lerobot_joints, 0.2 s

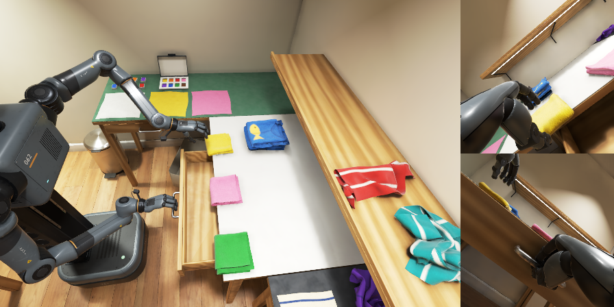R joints -4 18 -48 84 -89 -47 112, 511 -44 703, 71 -2 -70, 70 -2 71, 0, tips 17 44 121, 24 55 123, 6 53 123, -14 57 120. L joints 76 75 -111 104 -22 -40 132, 665 230 873, 52 -3 -85, -85 5 -52, 60, tips 17 -8 124, 27 -85 124, 6 -85 124, -16 -85 121. Torso joints 601. Base. Camera 656 -577 1721, 14 62 -77, 99 -15 5
{"right_j1.pos": -3.5, "right_j2.pos": 18.2, "right_j3.pos": -48.1, "right_j4.pos": 84.3, "right_j5.pos": -89.5, "right_j6.pos": -47.0, "right_j7.pos": 112.1, "right_grip.pos": 0, "right_thumb_x.pos": 16.9, "right_thumb_y.pos": 44.3, "right_thumb_z.pos": 120.8, "right_index_x.pos": 24.2, "right_index_y.pos": 54.8, "right_index_z.pos": 123.2, "right_middle_x.pos": 5.6, "right_middle_y.pos": 53.0, "right_middle_z.pos": 122.6, "right_ring_x.pos": -13.5, "right_ring_y.pos": 57.4, "right_ring_z.pos": 120.3, "left_j1.pos": 76.1, "left_j2.pos": 74.5, "left_j3.pos": -111.5, "left_j4.pos": 103.9, "left_j5.pos": -22.1, "left_j6.pos": -39.8, "left_j7.pos": 131.5, "left_grip.pos": 62, "left_thumb_x.pos": 16.8, "left_thumb_y.pos": -8.2, "left_thumb_z.pos": 123.5, "left_index_x.pos": 27.0, "left_index_y.pos": -84.9, "left_index_z.pos": 124.3, "left_middle_x.pos": 5.6, "left_middle_y.pos": -84.6, "left_middle_z.pos": 124.5, "left_ring_x.pos": -16.0, "left_ring_y.pos": -85.0, "left_ring_z.pos": 121.1, "t1.pos": 601.2, "forward.pos": 0.0, "left.pos": 0.0, "turn_left.pos": 0.0}

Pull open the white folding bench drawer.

{"right_j1.pos": -5.4, "right_j2.pos": 19.0, "right_j3.pos": -48.6, "right_j4.pos": 86.8, "right_j5.pos": -90.2, "right_j6.pos": -48.1, "right_j7.pos": 111.7, "right_grip.pos": 0, "right_thumb_x.pos": 21.8, "right_thumb_y.pos": 72.9, "right_thumb_z.pos": 104.8, "right_index_x.pos": 23.3, "right_index_y.pos": 38.3, "right_index_z.pos": 115.8, "right_middle_x.pos": 5.6, "right_middle_y.pos": 47.4, "right_middle_z.pos": 119.6, "right_ring_x.pos": -13.5, "right_ring_y.pos": 54.1, "right_ring_z.pos": 119.0, "left_j1.pos": 76.1, "left_j2.pos": 74.7, "left_j3.pos": -111.5, "left_j4.pos": 104.3, "left_j5.pos": -22.1, "left_j6.pos": -40.1, "left_j7.pos": 131.4, "left_grip.pos": 62, "left_thumb_x.pos": 16.7, "left_thumb_y.pos": -8.6, "left_thumb_z.pos": 123.5, "left_index_x.pos": 27.0, "left_index_y.pos": -84.9, "left_index_z.pos": 124.2, "left_middle_x.pos": 5.6, "left_middle_y.pos": -84.5, "left_middle_z.pos": 124.5, "left_ring_x.pos": -15.6, "left_ring_y.pos": -85.2, "left_ring_z.pos": 121.1, "t1.pos": 601.5, "forward.pos": -0.2, "left.pos": 0.0, "turn_left.pos": 0.0}
